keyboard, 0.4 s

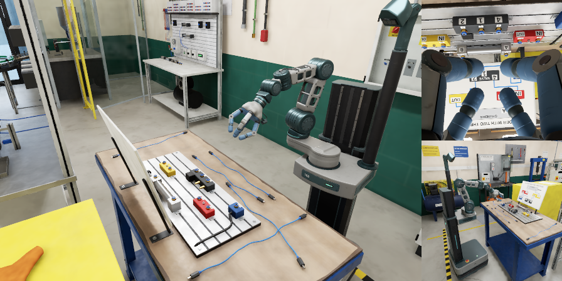R 110 483 1080, -61 65 -45, -2 -58 -82, 35, tips 0 -27 157, 27 0 156, 0 27 156, -27 0 156. Base. Camera 706, 0 43 90, 100 1 0

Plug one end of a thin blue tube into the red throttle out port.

> r1 s6 i2 q2 j2 z5
